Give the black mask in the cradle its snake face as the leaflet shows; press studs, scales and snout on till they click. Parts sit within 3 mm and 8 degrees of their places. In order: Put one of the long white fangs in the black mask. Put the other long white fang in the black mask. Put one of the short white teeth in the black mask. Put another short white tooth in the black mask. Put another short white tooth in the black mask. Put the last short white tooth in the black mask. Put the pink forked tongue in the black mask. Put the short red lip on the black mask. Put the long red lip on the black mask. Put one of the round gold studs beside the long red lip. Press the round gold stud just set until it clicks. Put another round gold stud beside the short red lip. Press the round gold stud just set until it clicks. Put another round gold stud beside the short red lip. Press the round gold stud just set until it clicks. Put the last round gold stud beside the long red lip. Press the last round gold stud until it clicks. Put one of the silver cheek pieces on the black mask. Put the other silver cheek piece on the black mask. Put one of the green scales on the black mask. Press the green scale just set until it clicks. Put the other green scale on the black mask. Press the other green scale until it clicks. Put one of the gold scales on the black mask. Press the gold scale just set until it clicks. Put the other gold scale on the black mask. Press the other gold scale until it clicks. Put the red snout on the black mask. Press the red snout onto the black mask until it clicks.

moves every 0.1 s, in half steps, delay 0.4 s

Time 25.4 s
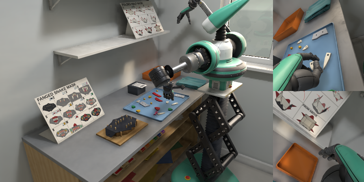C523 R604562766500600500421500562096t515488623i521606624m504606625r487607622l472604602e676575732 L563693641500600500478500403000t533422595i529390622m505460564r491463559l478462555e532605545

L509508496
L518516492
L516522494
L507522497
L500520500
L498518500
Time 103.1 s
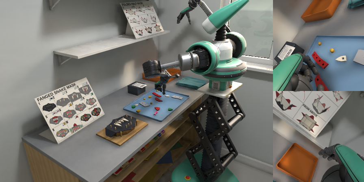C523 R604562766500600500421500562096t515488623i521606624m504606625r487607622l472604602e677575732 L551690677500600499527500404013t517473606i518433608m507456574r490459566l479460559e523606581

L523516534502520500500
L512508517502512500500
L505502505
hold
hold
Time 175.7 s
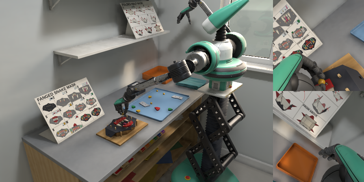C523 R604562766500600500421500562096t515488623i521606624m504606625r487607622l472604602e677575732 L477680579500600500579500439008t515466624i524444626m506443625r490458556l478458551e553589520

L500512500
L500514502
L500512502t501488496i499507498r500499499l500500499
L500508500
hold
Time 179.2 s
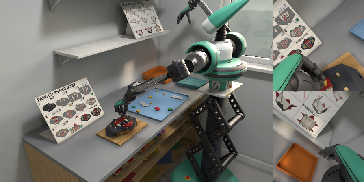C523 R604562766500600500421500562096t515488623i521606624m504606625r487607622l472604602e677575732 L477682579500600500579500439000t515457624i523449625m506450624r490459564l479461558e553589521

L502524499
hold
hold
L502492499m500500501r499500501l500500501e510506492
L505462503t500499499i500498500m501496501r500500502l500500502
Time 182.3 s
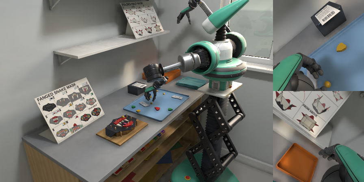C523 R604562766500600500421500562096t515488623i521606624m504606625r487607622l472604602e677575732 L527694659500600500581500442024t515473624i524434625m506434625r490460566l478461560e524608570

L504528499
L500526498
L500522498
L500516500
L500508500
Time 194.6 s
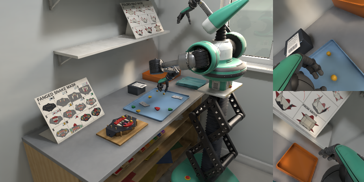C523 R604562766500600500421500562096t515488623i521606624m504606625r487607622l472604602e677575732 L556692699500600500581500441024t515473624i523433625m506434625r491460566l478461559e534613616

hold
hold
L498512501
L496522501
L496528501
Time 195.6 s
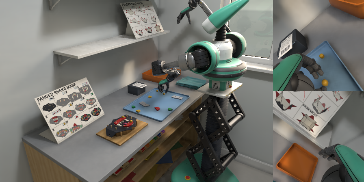C523 R604562766500600500421500562096t515488623i521606624m504606625r487607622l472604602e677575732 L557698703500600500581500442024t515473624i523433625m506434625r491460566l478461559e538617619

hold
Lt501500501
Lt501498500i500503500m500502500
L500504500t501496500i500505500m500504500
L500502500t501495500m500504500
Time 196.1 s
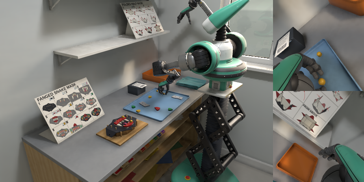C523 R604562766500600500421500562096t515488623i521606624m504606625r487607622l472604602e677575732 L557701704500600500581500442024t514473624i523433625m506434625r491460566l478461559e539618620

Li500505500m500504500
Lt501496500i500505500m500504500
Lt500495500i500505500m500504500
L498500500i500505500m500504500
L498494500t500495500i500505500m500504500
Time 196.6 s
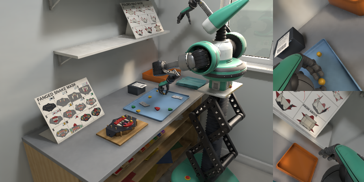C523 R604562766500600500421500562096t515488623i521606624m504606625r487607622l472604602e677575732 L557701704500600500581500442018t514471624i523437625m506437625r491460566l478461559e539618620

L498486500t500498500i500501500m501500500
L500470500t501493498i499503499m500502499
L500462498t502488496i499504498m500504498r500500497l501500498
L500474498t502486495i499506497m499506497
L500490500i499507497l501500497
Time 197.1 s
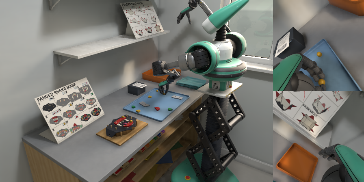C523 R604562766500600500421500562096t515488623i521606624m504606625r487607622l472604602e677575732 L557700704500600500581500442010t515468625i524443626m506442626r491460566l478461559e539617620

Lt501487496i498508497m500508497r500500497
L500500500l500500498
L499498496r499500497l500500498
L490488475500498500500
L477476451500496500500m499507497r500499497l500499498e468480460
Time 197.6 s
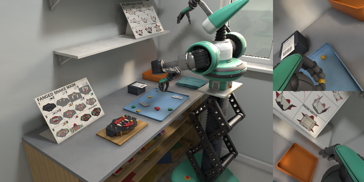C523 R604562766500600500421500562096t515488623i521606624m504606625r487607622l472604602e677575732 L557694703500600500581500442007t515465624i524443625m506442625r491460563l479460557e537615619

L465466430500494500500e459472439
L458460416500492500500e456470424
L458458410500492500500i499507498r500499498l500499498e459468414
L458458410498492500500e465468412
L456458409498492500500e473468407
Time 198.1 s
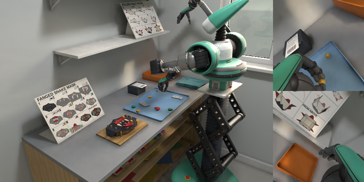C523 R604562766500600500421500562096t515488623i521606624m504606625r487607622l472604602e677575732 L555692699500600500582500443007t515466624i524444625m507442625r490460559l479460554e533613615

L456458409499490498500r499499499e480468403
L456464407499490498500e488470396
L454468407500492500500e499474393
L453476405500492500500e508474389
L453484403498490500500
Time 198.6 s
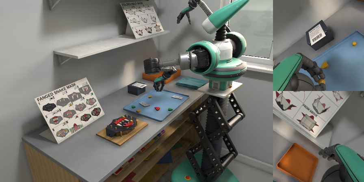C523 R604562766500600500421500562096t515488623i521606624m504606625r487607622l472604602e677575732 L543680676499600501586501449007t515466624i524444626m506442625r490458556l478459552e523605592

L451492402498490500500
L453498405500490500500
L453500405500492500500
L453500403500492500500
L451500402500490500500
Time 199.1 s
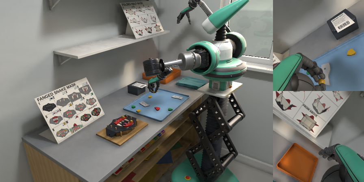C523 R604562766500600500421500562096t515488623i521606624m504606625r487607622l472604602e677575732 L530673650500600501590500457007t515466624i524444626m506442625r490458556l478459551e524598563

L453500405500490500500
L453500405498490500500
L451500404500490500500
L451498404500490500500e573490443
L451500402500490500500e574492450
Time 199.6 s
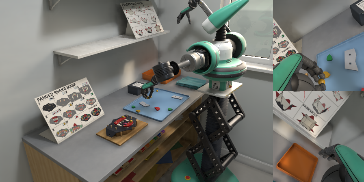C523 R604562766500600500421500562096t515488623i521606624m504606625r487607622l472604602e677575732 L517673624500600501593500464007t515466624i524444626m506442625r490458556l478459551e538595534

L451500404500490500500
L451500404500490500500
L451500404500492500500
L451500402500492502500
L451500404500490502500e534488486
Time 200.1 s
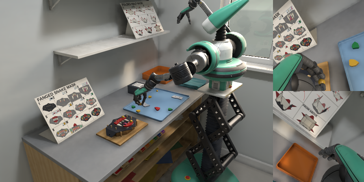C523 R604562766500600500421500562096t515488623i521606624m504606625r487607622l472604602e677575732 L504673598500600500596500473007t515466624i524444626m506442625r490458556l478459551e557591518

L453504405500490500500e522494493
L455514411500490500500
L461524421500492500500
L475536451
L490544481
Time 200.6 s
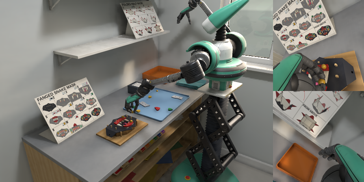C523 R604562766500600500421500562096t515488623i521606624m504606625r487607622l472604602e677575732 L491673572500600500598500481007t515466624i524444626m506442625r490458556l478459551e569587512

L499530498
hold
hold
hold
L501502502500498500500
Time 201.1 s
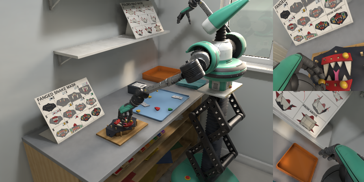C523 R604562766500600500421500562096t515488623i521606624m504606625r487607622l472604602e676575732 L483680556500600500599500486007t515466624i524444626m506442625r490458556l478459551e567587513

L503504503
hold
hold
hold
L500504500
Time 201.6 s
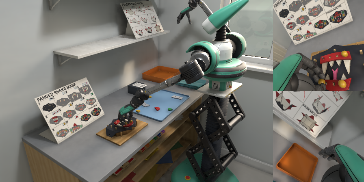C523 R604562766500600500421500562096t515488623i521606624m504606625r487607622l472604602e676575732 L483682556500600500599500487007t515466624i524444626m506442625r490458556l478459551e567587513

L500508500
L500512500t501487496i498507497m500508496r500499500
L500512500
L500508500
hold
hold
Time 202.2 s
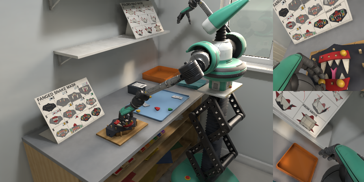C523 R604562766500600500421500562096t515488623i521606624m504606625r487607622l472604602e676575732 L484683556500600500599500487007t515466624i524444626m506442625r490458556l478459551e567588513

hold
Lt501493498i499503499m500503498
L500502498t500499500i500499500m500500501
Lt500501500m500499500
Lt500501500i500499500m500499500
Lt500502500i500498500m500498500
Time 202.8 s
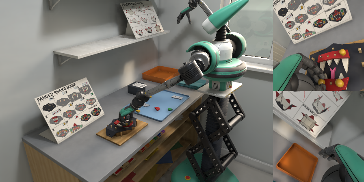C523 R604562766500600500421500562096t515488623i521606624m504606625r487607622l472604602e676575732 L484684556500600500599500487007t515466624i524445625m507443625r490457556l478459551e566588513

L500500500t500503500i500497500m500497500
L500490500t500505500i500493500m500494500r500502503l500501501
L502480500t500504500r500503504l501503503
L502474500t500501500m500497500r500502506l501502505
L500474500t500499500
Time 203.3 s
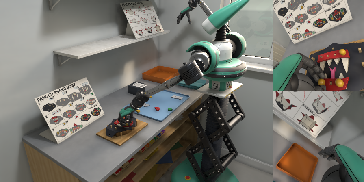C523 R604562766500600500421500562096t515488623i521606624m504606625r487607622l472604602e676575732 L484684556500600500599500487012t515469625i524442625m507441625r490457556l478459551e566588513

Ll500500502
L500496500t500499500r500500502l500500502
Lr500500502
Lr500500502
Lt500496500i500503500m500502500r500500503l501500502
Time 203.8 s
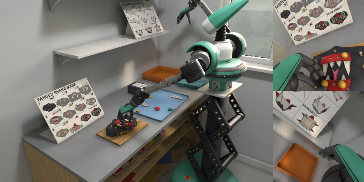C523 R604562766500600500421500562096t515488623i521606624m504606625r487607622l472604602e676575732 L484679556500600500599500487021t515472625i524436625m507435625r490460562l479461556e568586513

L500502500t500494500i500505500m500504500r500500502
L500504498t500494500i500505500m500505500
L500504498t500494500i500505500m500505500
L502504500t500494500i500505500m500505500
L502506500t500494500i500505500m500505500
L502506500t500494500i500506500m500505500
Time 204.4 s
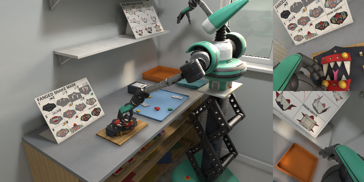C523 R604562766500600500421500562096t515488623i521606624m504606625r487607622l472604602e676575732 L484679556500600500599500487016t515468625i524438625m507437625r490460566l479461559e568586513

L500506498i500506500m500505500
L500508500t500498499i499502500m499500500
L500512500t501493498i499503499m499502499r500500499
L500518498t501486495i498506497m499505498r500500497l500500498e498512500
L500522498t502481492i498508496m500507497
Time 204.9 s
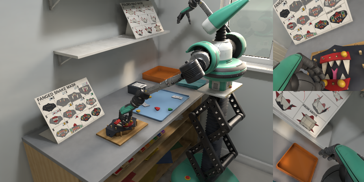C523 R604562766500600500421500562096t515488623i521606624m504606625r487607622l472604602e676575732 L484681556500600500599500487000t515460625i524446626m507445625r490460566l479461559e568587513

L502524499t502484494i498506497m500506498r500500497l501500497
L502526499t501490497i499502499m500503500r500500497
Lt501492498m500502501l500500498
Lr500499498l500499499
hold
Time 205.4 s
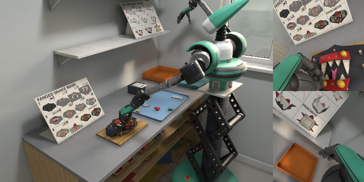C523 R604562766500600500421500562096t515488623i521606624m504606625r487607622l472604602e677575732 L484682556499600500599501487000t514458625i523450625m506448624r490460564l479461558e567588513

L502522499i500502499
L505500505t501497498i500498500m500498501r500500501l500500501
L510478519t501507500i501490501m500491502r500501503l500500502
L520472554500502500500t501515500i501490500m500487501r500501505l500501503
L535478586500504500500t500515500i500488500
L543488605i500492500m500493500l500500502
